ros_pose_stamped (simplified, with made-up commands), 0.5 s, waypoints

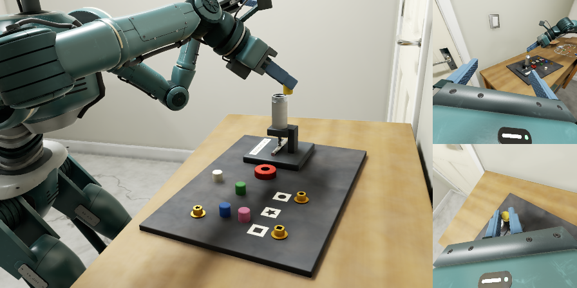R 583 -100 179, 69 34 -64, 44 -90 1, 18. L 452 294 269, 66 -75 -8, -73 -62 -27, 110. Base. Camera 591 -880 380, -17 91 -39, 98 16 -6
right_pose: {position: {x: 0.5827, y: -0.0997, z: 0.1786}, orientation: {x: -0.881, y: -0.206, z: -0.416, w: 0.094}}
right_gripper: {position: 0.0176}
left_pose: {position: {x: 0.4515, y: 0.2940, z: 0.2688}, orientation: {x: 0.622, y: -0.388, z: 0.652, w: 0.193}}
left_gripper: {position: 0.1100}
base: {forward: 0.0000, left: 0.0000, turn_left: 0.000}

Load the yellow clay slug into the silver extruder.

right_pose: {position: {x: 0.5411, y: -0.0857, z: 0.1799}, orientation: {x: -0.895, y: -0.131, z: -0.421, w: 0.064}}
right_gripper: {position: 0.0139}
left_pose: {position: {x: 0.4516, y: 0.2941, z: 0.2686}, orientation: {x: 0.623, y: -0.388, z: 0.652, w: 0.193}}
